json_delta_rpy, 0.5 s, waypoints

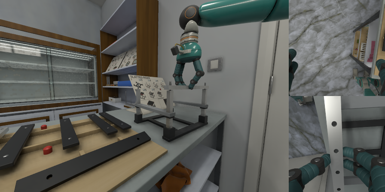R 323 -459 188, 1 -3 -100, 98 -19 2, 15, tips 0 -16 145, 12 15 146, -12 16 146. L 510 464 354, 26 0 -97, -1 -100 0, 126, tips 0 75 145, 12 -74 147, -12 -74 147. Base. Head -46 6. Camera 169 -66 186, 69 -71 -10, -72 -70 0

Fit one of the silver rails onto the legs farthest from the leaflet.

{"right": {"position": {"x": 0.0, "y": 0.0, "z": -4.0}, "grip": 0.15, "thumb": {"thumb_x": 0.0, "thumb_y": -2.5, "thumb_z": 0.2}, "index": {"index_x": 0.0, "index_y": 2.7, "index_z": 0.0}, "middle": {"middle_x": 0.0, "middle_y": 2.7, "middle_z": 0.1}}, "base": {"forward": 0.0, "left": 0.2, "turn_left": 0.0}, "head": {"pan": 0.0, "tilt": 0.1}}
